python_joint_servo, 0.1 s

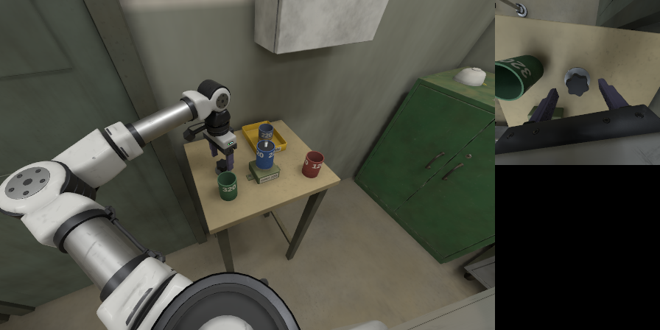R joints -48 98 82 108 81 95 2, 708 -55 53, 1 0 -100, 89 45 1, 76. Torso joints 526. Camera 247 -21 499, 67 -18 -72, -26 -97 0
arm.servo_j([-0.840, 1.708, 1.437, 1.893, 1.406, 1.653, 0.033])
arm.gripper.move(0.076)
torso.move(0.526)

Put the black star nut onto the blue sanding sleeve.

arm.servo_j([-0.844, 1.679, 1.479, 1.909, 1.446, 1.621, 0.030])
arm.gripper.move(0.061)
